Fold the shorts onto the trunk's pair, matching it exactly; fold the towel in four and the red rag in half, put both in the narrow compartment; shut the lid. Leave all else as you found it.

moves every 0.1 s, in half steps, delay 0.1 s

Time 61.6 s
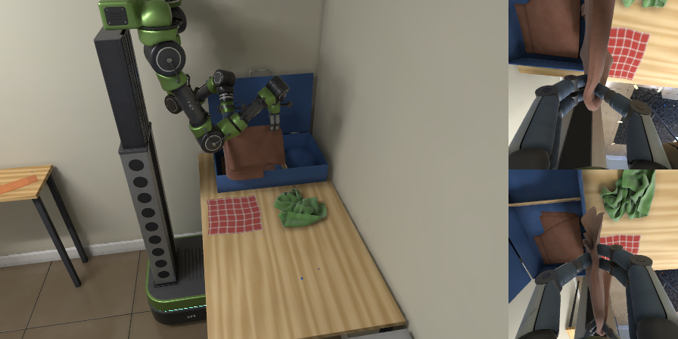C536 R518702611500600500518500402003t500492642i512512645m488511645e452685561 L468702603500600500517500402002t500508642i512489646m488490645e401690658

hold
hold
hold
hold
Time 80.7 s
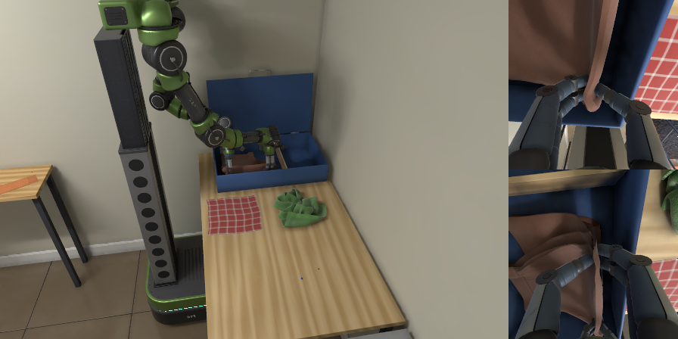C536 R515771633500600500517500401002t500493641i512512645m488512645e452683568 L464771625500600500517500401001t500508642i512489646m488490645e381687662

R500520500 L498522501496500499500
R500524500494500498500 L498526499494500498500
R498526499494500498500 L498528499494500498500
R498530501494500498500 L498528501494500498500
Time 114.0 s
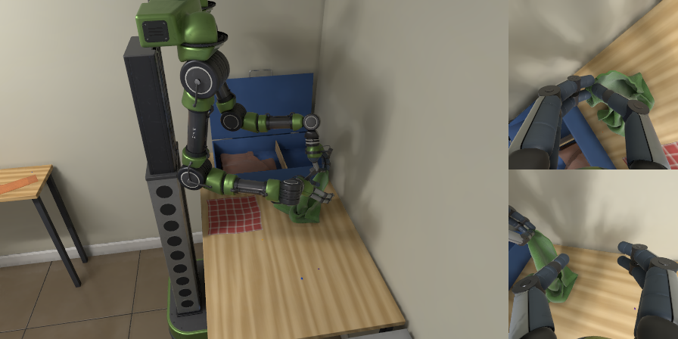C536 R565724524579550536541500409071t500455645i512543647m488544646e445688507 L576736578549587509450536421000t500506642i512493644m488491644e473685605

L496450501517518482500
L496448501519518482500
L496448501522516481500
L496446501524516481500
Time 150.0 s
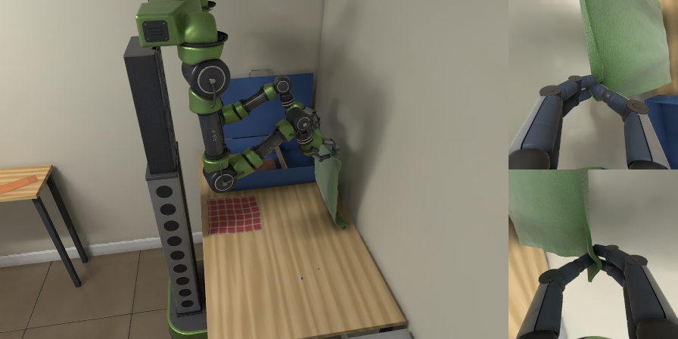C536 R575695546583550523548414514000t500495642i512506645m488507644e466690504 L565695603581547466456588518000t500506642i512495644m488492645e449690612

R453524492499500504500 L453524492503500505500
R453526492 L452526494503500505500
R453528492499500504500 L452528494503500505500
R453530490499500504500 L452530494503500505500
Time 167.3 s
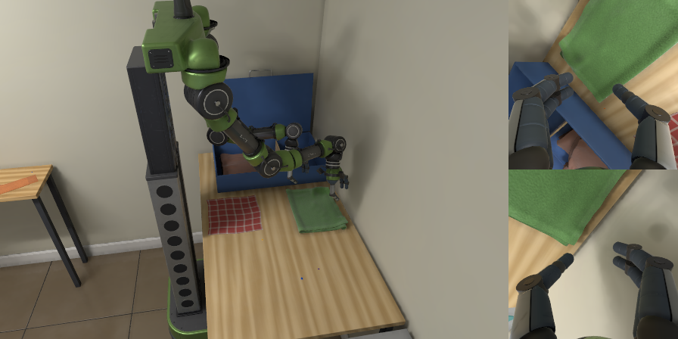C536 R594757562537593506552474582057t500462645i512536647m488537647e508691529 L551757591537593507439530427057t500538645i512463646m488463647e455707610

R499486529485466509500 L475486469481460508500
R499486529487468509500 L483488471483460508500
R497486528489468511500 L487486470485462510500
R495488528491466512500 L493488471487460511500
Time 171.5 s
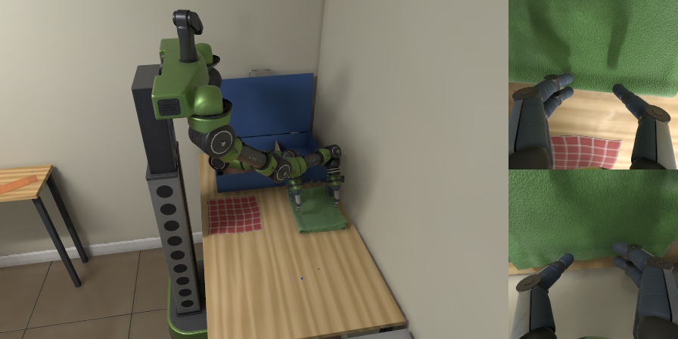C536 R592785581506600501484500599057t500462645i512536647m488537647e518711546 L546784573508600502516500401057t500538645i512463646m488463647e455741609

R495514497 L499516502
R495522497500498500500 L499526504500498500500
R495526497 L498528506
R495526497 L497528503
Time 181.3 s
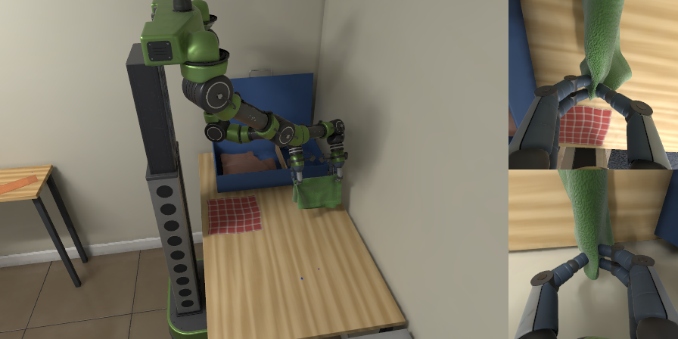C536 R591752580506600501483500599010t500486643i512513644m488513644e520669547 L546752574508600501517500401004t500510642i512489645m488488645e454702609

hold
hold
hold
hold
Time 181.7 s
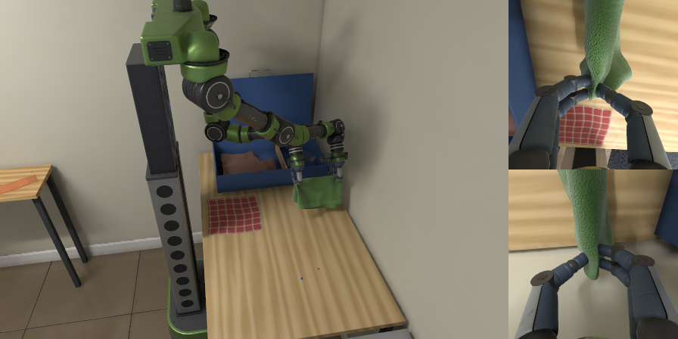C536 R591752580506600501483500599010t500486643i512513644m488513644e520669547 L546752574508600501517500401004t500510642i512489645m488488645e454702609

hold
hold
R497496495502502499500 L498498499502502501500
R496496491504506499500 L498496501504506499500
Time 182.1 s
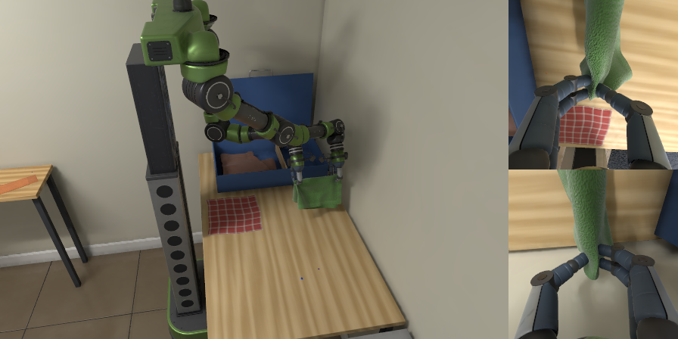C536 R591752580506600501483500599010t500486643i512513644m488513644e520669547 L546752574508600501517500401004t500510642i512489645m488488645e454702609

R496496484509512498500 L497496505511512499500
R493496480513518497500 L496496509515516498500
R493496473518522496500 L494496513519522499500
R491496471522526495500i500485494m500485494 L496494515521526497500
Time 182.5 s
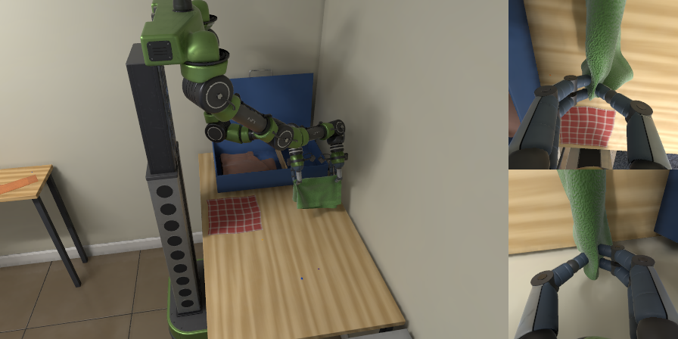C536 R591751578507600505489496599010t500486642i512513644m488513644e517674542 L546752575509599506511505401004t500510642i512489645m488488645e455702609

R490494468526530496500t500519491 L495494519526532496500i500516493
R490494466528534495500 L494492521528534497500
R488494466530536496500t500519491m500484494 L494494523530536496500
R488494468528536495500 L494492523530536496500t500483492
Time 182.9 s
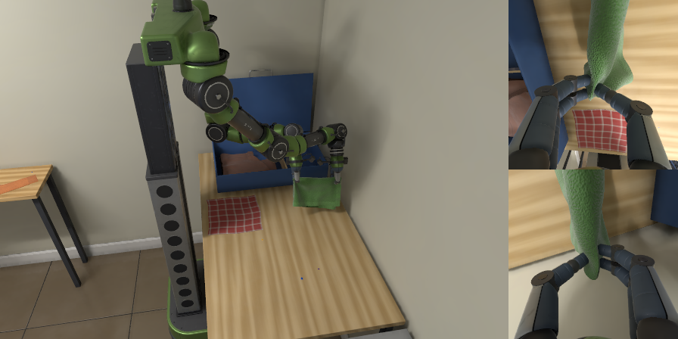C536 R590751574512598517505482598010t500487642i512513644m488514645e511682534 L546751579512598517495518402003t500509641i512489645m488488645e456701608

R487494472528536495500t500519491 L493492525528536495500
R488492474527534493500 L493492525526534495500
R487492478527534493500m500483493 L495492526526532495500m500517493
R487490480525534492500 L497490526526532495500
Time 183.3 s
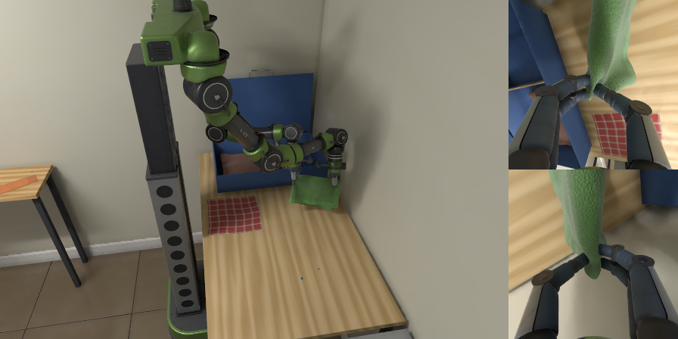C536 R588750570518594528521469593009t500487642i512513644m488514645e507687528 L545750583519594528479532407003t500508641i512488645m488488645e456701608

R486488484525534492500 L501488527525532492500
R486486484525532490500t500519491i500484494 L505486528525532490500
R483484485526532488500 L510484532525534490500t500483492i500517492
R483480485526534488500 L514480533526534488500
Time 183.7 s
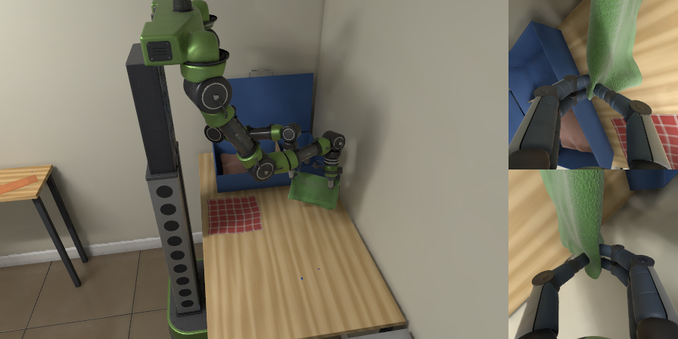C536 R587748568528589536535456582009t500488642i512513645m488514645e501692522 L546749587528589536465545418003t500508641i512488645m488488646e454702608

R481478487526536488500 L516478535526536488500
R483476487526536488500 L517478536526536488500i500518492m500518492
R482476489524536488500m500482492 L519478538524536488500
R482476491522534487500 L521476539522534487500
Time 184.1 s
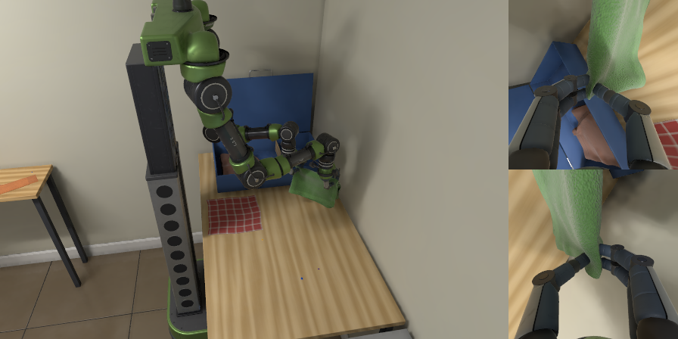C536 R585745566541581541546442568009t500488642i512513645m488514646e492696517 L549745593541581542454558432003t500508641i512488646m488488646e453702608

R481474493520534487500 L523474539520534487500
R481474495518534486500 L522472541520534487500
R480472499518534486500 L522470541518534486500
R479470503516536488500 L522468543516536486500
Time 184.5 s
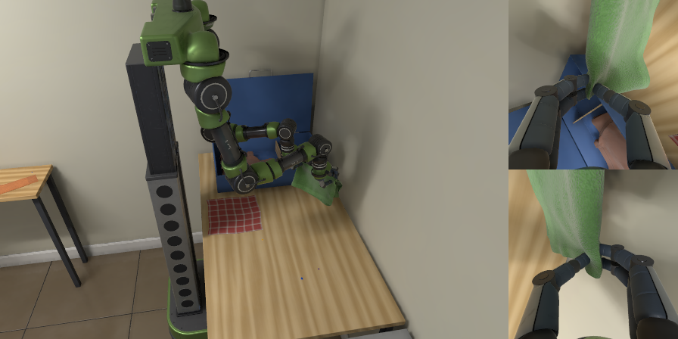C536 R582741565554573541552432551008t500488642i512513645m488514646e484699513 L553741599554573541447568449002t500507641i512488646m488488646e450702609

R477464508516536488500 L524466543516536486500
R475462516514538487500 L525462546516538488500
R475460522514536487500 L527460546514536487500m500519491
R477460525512534487500 L527460548512534487500
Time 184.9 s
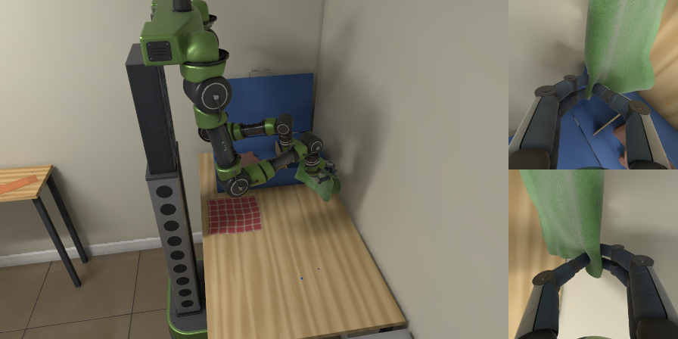C536 R579736566567566535556425535008t500488642i512513645m488514645e478701511 L557736605567565535444576465002t500507641i512488646m488488646e447702611

R478464527509532488500 L525464548509530488500
R480468530507528489500 L520468549509528490500
R480472536506524491500 L516474550506524491500
R483476541504520493500 L510478554504520493500
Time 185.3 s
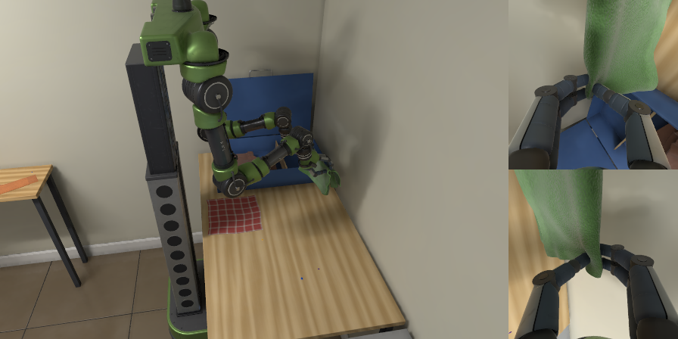C536 R576730570576559525556420521008t500488642i512513645m488514645e475701511 L562730613576559526445581480002t500507641i512488646m488488646e445702611

R483480547503516495500 L507482558503516495500
R484484552503514497500 L506482562503514497500i500519491
R484486554503514497500 L505484561503514497500
R486488552501512496500 L504486557501512496500
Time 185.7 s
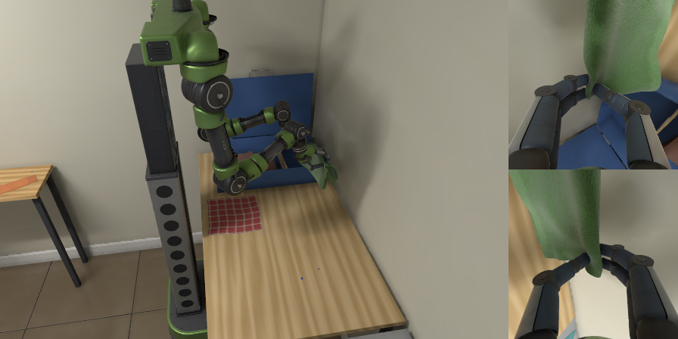C536 R574727577580556519555417514008t500488642i512513645m488514645e476701513 L564727621581556519445583487002t500507641i512488646m488488646e445702611

R488490544 L502488546
R489492532501506498500 L500492533501506498500
L499494518
hold
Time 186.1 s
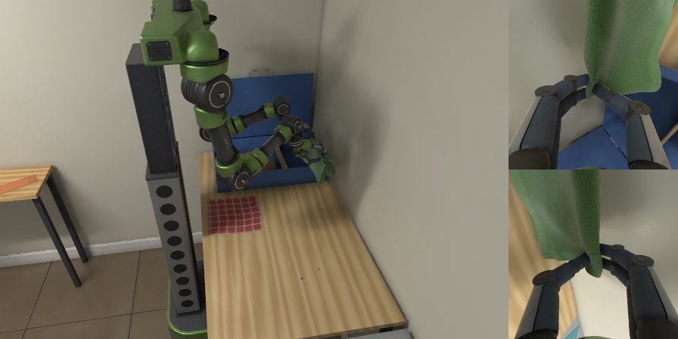C536 R573725584582555514554417510008t500488642i512513645m488513645e478700518 L565726629582555514446584490002t500507641i512488646m488488646e446702611

R498498499
L498498499
hold
hold
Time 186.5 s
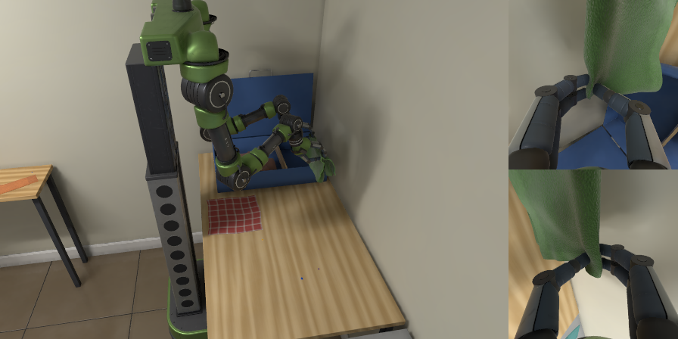C536 R572725585582555514554416510008t500488642i512513645m488513645e478700518 L565725631582555514446584490002t500507641i512488646m488488646e446702612

hold
hold
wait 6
R499502489 L501502490
R501508480 L503508480
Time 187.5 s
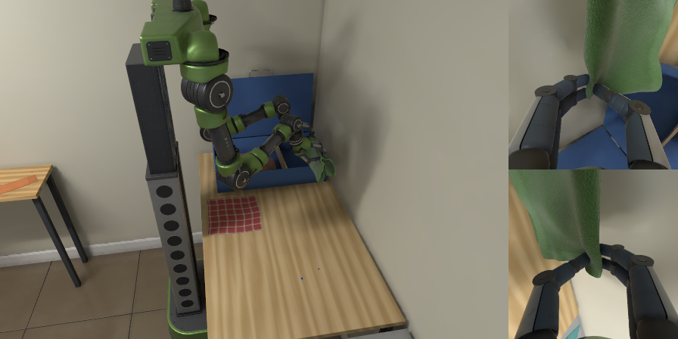C536 R572725585582555514554416510008t500488642i512513645m488513645e478700518 L565725631582555514446584490002t500507641i512488646m488488646e446702612

R507516465 L507516465
R511524451 L510524453
R513532441 L513532441
R515538436501500502500 L512538437501500502500
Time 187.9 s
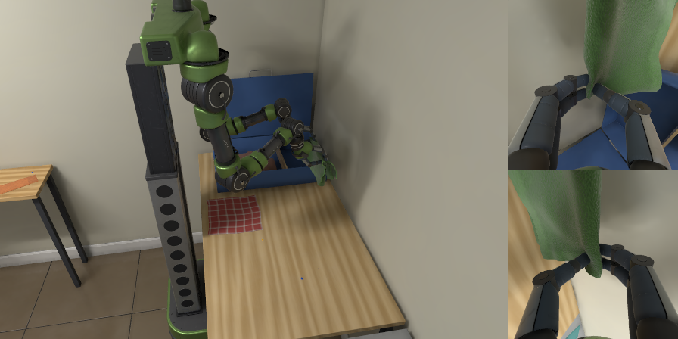C536 R574728580582555514554417510008t500488642i512513645m488513645e477700516 L566728626582555514446584490002t500507641i512488646m488488646e446702611

R512544439 L512542439
R510546447 L510546447
R505552456499502504500 L507552458499502504500
R503558466498502506500 L504556468498502506500
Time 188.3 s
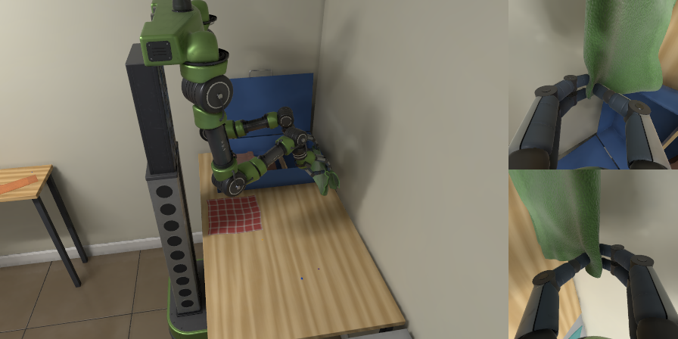C536 R576735571582556514555417510008t500488642i512513645m488513645e474701512 L568735616582556514445583490002t500507641i512488646m488488646e447702611

R503566474498502508500 L500566475497502510500
R500574477499500510500 L500574477499500512500
R499578479499500512500 L499580481498500514500
R497580481498500514500 L498580483498500514500
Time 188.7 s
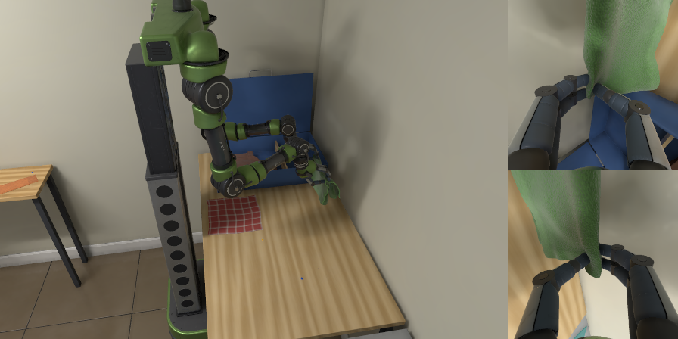C536 R576746567579560513559420510008t500488642i512513645m488513645e473701510 L569746612579560513441580490002t500507641i512488646m488488646e449702611

R495576486498500516500t500519491 L495576486498500514500t500484491
R492570490498500516500 L492570490498500514500
R486560492498500514500 L483562493497500512500
R473554493499500512500i500483493 L473554493497502512500
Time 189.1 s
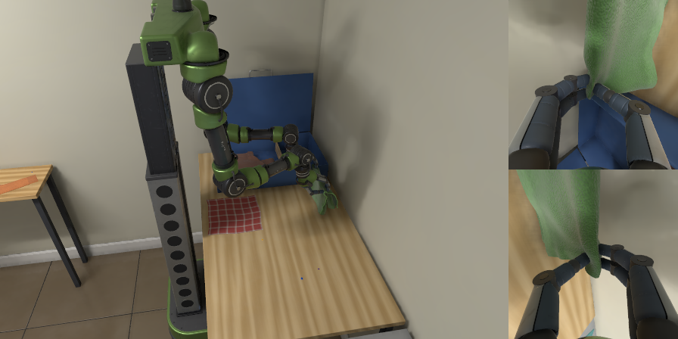C536 R576758565574566513565425511008t500488643i512513645m488513645e475701511 L569758610574566513435575489002t500507641i512488646m488488646e452702611

R459546491497500510500 L458546493497502510500t500483491
R449538491498500508500 L449538491499502510500
R441530489498500508500t500520490 L441530489500500508500
R435526487500500508500 L435526489500500508500
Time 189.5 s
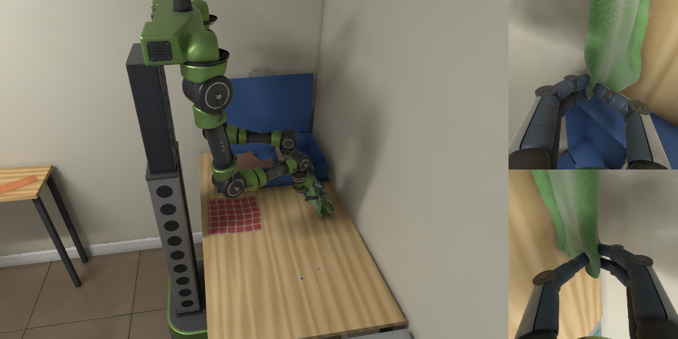C536 R570766564570570512569429513008t500488643i512512645m488513645e474701510 L563766609570570512431571488002t500507642i512488646m488488646e451702611

R427524485 L429522487498500506500
R423520486500502506500 L423520488498500506500
R421518485498500506500 L423516488498500506500
R427514487498500506500 L426514489
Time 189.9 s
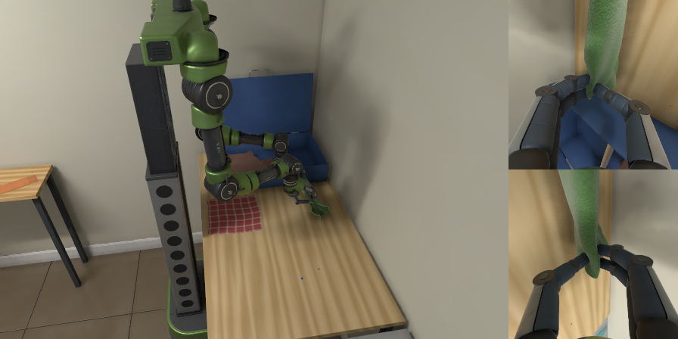C536 R559770562568573511572431512008t500487643i512512645m488513645e467702506 L552770607568573512428569487002t500508642i512488646m488488646e443702611

R439510488 L439512490501500504500
R457508491 L455508492
R472504495 L472504495
L486502498499502502500
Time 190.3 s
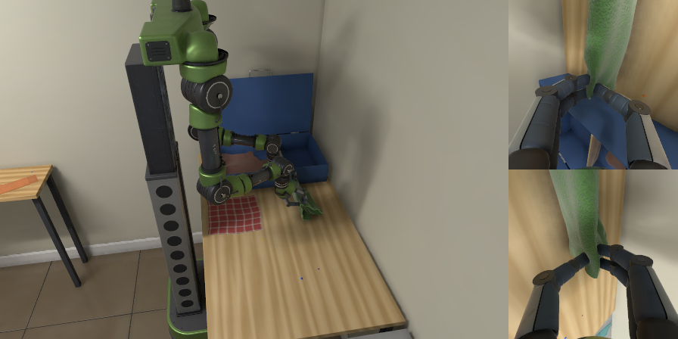C536 R550771560566574511573433513008t500487643i512512645m488512645e462702501 L542772605566574512427567487002t500508642i512488646m488488646e435702613

hold
hold
L498498499500500500500
hold
hold
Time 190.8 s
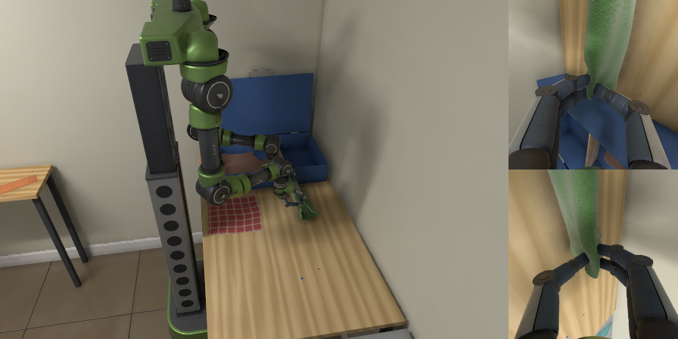C536 R549772560566574511573433513008t500487643i512512645m488512645e461702501 L541772605566575511427567487002t500508642i512489646m488488646e434702613

hold
R492504498501502502500 L492504498499500502500
R483508495501502504500 L482508497
R469516494500500506500 L468516496498500506500
R455520490498500508500 L455522492500500508500
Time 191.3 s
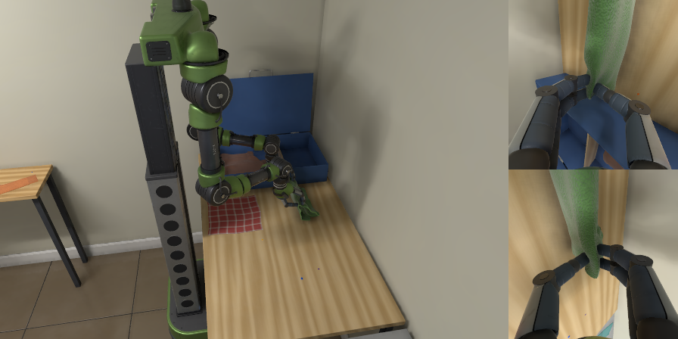C536 R547773560565575511574434513008t500487643i512512645m488512645e460702500 L539773605565575511426566487002t500508642i512489646m488488646e432701613

R443526489497500512500 L443526489499500512500
R437530488496500514500 L437530489498500514500
R437534488498500514500 L437532489498500514500
R441534489498500514500 L440534490498500514500
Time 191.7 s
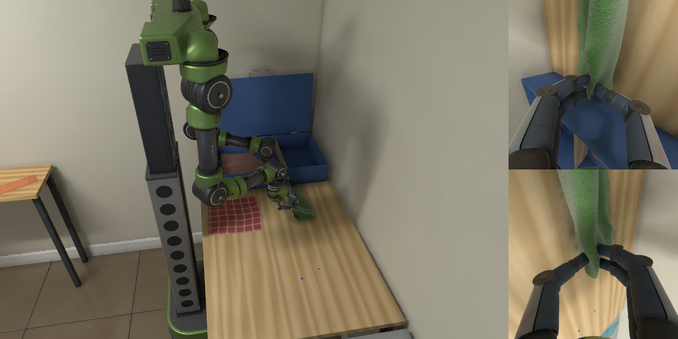C536 R539777558561579510578439514008t500487643i512512645m488512645e458702498 L531777604561579511422561486002t500508642i512489646m488488646e430701614

R447532490498500516500 L447532490498502516500
R451532491498500516500 L450532493498502516500
R455532492497500518500 L455532492495500517500
R456532493497500518500 L458532493495500517500
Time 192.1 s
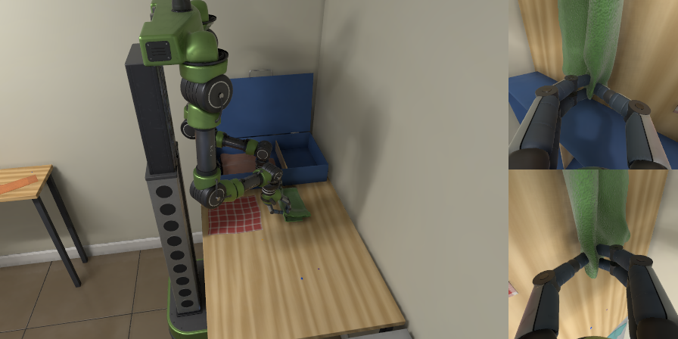C536 R531782557554584509582445514008t500487643i512512645m488512644e457702496 L523782602554584510418555486002t500508642i512489646m488488646e427701615

R465526493498500516500 L464526495496500515500
R472520495499500512500m500484494 L472520495499500512500
L482512497
R490506497
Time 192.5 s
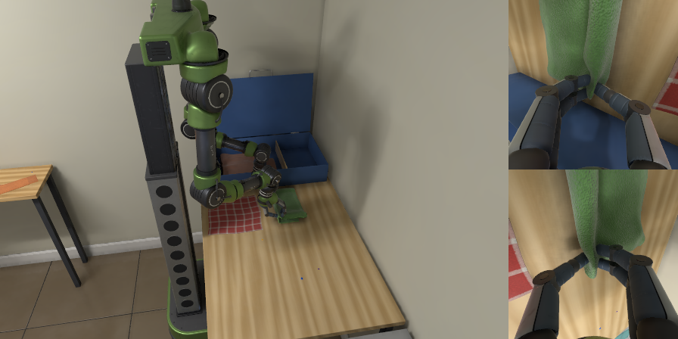C536 R525787556547588508586452515008t500486644i512511644m488511644e457702496 L518787601547588508414548485002t500508642i512489646m488488646e427700615

R496502499499500502500t500522489
hold
L498500499
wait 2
Rt500519491i500487495m500487495 Lt500485492i500515493m500516493
Rt500509496i500495498m500496498 Lt500496498i500506497m500506497
Rt500498500i500504501m500504501 Lt500507502i500496500m500497500
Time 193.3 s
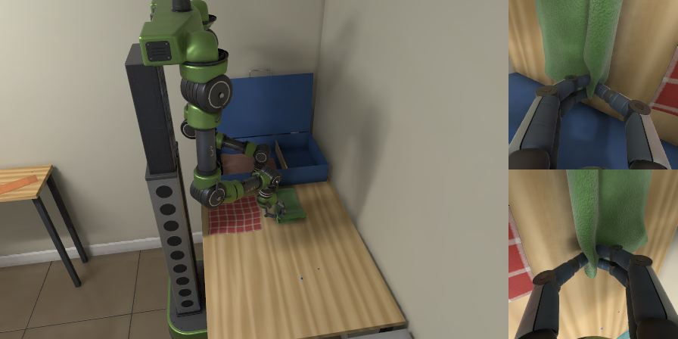C536 R524787556546588508587453515008t500486644i512511645m488511645e457702496 L517787601547588508413547485003t500508642i512489646m488488646e427700615

Rt500495501i500507502m500507502 Lt500510503i500493501m500494501
Rt500495501i500506502m500506502 Lt500510503i500493501m500494501
Rt500496501i500505501m500506501 Lt500507503i500496501
R498498499t500495501i500506501m500506501 Lt500509501i500495500m500496500
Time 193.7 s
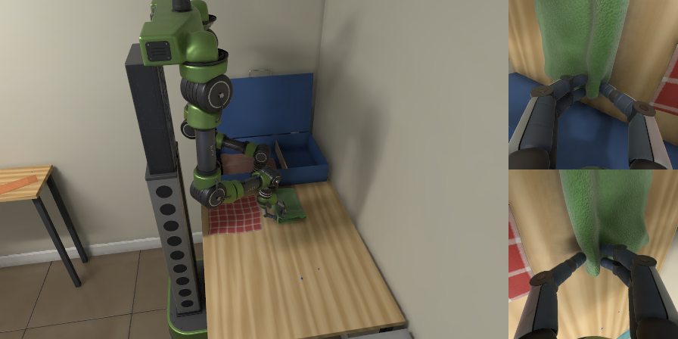C536 R524787556546588508587453515022t500480645i512519647m488519647e457702496 L517787601546588508413547485021t500520646i512482647m488482647e427701615

R498498499499500502500t500497500i500502500m500502500 Lt500505501i500499500m500499500
R496498499t500496500i500504500m500504500 L498498499499500502500t500508500i500495500m500495500
R496498499499500504500t500500499i500500499m500501500 L496498499499500504500t500500499i500499500m500499500
R494498498t500496500i500505500m500505500 L494498498t500503499i500493500m500494500
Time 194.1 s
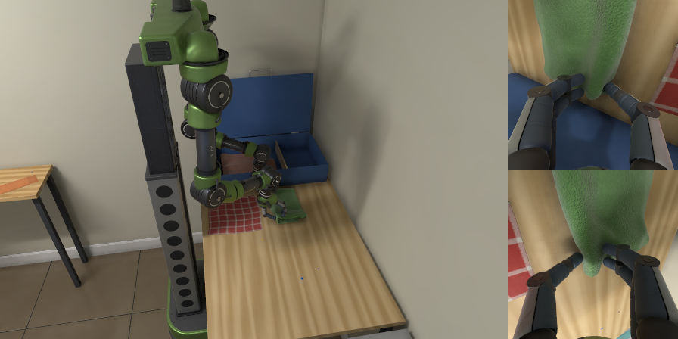C536 R524787556546589508587454515030t500476646i512522647m488522647e457702496 L517787601546589508413547485031t500527646i512479647m488478647e427701615

R494496498499500504500t500499500i500501500m500501500 L494496500499500504500t500498499i500498500m500498500
R494496498500500506500t500493500i500507500m500507500 L494496500498500506500t500505500i500493500m500493500
R495496497t500498500i500502500m500502500 L494494500498500506500t500501500i500498500m500498500
R497494497498500506500t500493500i500508500m500508500 L496494499498500506500t500507500i500492500m500492500
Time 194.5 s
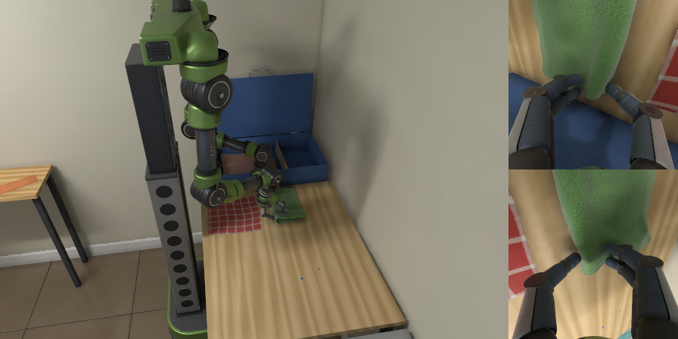C536 R523787556543590507589456515038t500472645i512526647m488527647e457702496 L516787601543590507412544485037t500528645i512473647m488474647e427701614

R497494497498500506500t500498500i500502500m500502500 L496494499498500506500t500502500i500498500m500498500
R498490499498500508500t500493500i500508500m500507500 L498490499498500508500t500507500i500493500m500493500
R498486499498500508500t500498500i500501500m500501500 L499486502498500508500t500502500i500499500m500499500
R502476501498500508500t500493500i500507500m500507500 L502476501500500508500t500507500i500493500m500493500
